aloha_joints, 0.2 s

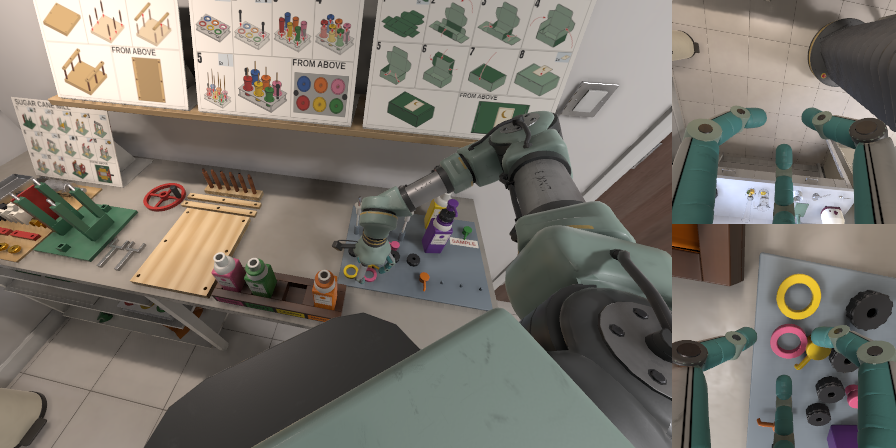R joints 86 51 -126 117 -130 67 -68, 380 -273 53, -1 0 -100, 55 -84 -1, 60, tips 0 -38 146, 33 19 146, -33 19 146. L joints 14 130 14 103 -93 134 -117, 269 424 584, 0 0 -100, 5 -100 0, 40, tips 0 28 146, 24 -14 146, -24 -14 146. Torso joints 460. Head -25 50. Camera 94 -33 692, 58 -28 -77, -43 -90 0
[0.241, 2.271, 0.247, 1.791, -1.622, 2.331, -2.046, 0.28, 0.000, 0.028, 0.146, 0.024, -0.014, 0.146, -0.024, -0.014, 0.146, 1.503, 0.885, -2.199, 2.039, -2.276, 1.169, -1.189, 0.42, 0.000, -0.038, 0.146, 0.033, 0.019, 0.146, -0.033, 0.019, 0.146, 0.460, -0.443, 0.873]

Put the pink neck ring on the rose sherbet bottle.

[0.240, 2.272, 0.248, 1.789, -1.622, 2.331, -2.047, 0.28, 0.000, 0.028, 0.146, 0.024, -0.014, 0.146, -0.024, -0.014, 0.146, 1.497, 0.898, -2.207, 2.045, -2.289, 1.161, -1.269, 0.42, 0.000, -0.038, 0.146, 0.033, 0.019, 0.146, -0.033, 0.019, 0.146, 0.460, -0.442, 0.873]
